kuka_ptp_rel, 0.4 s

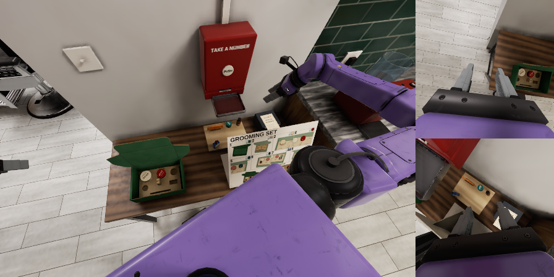R joints 78 111 90 103 96 65 -60, 407 -553 314, 44 25 -86, 43 -90 -4, 53. L joints 139 67 32 99 89 60 -15, 571 385 366, 40 -14 -91, -34 -94 0, 50. Torso joints 830. Base. Head -32 60. Camera 107 -36 829, 43 -27 -86, -53 -85 0

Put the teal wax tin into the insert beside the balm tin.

R: PTP_REL {A1 0.16, A2 -8.66, A3 -13.40, A4 -4.77, A5 8.29, A6 -13.25, A7 -6.78}
L: PTP_REL {A1 0.01, A2 0.05, A3 -0.02, A4 0.00, A5 0.00, A6 0.00, A7 -0.05}
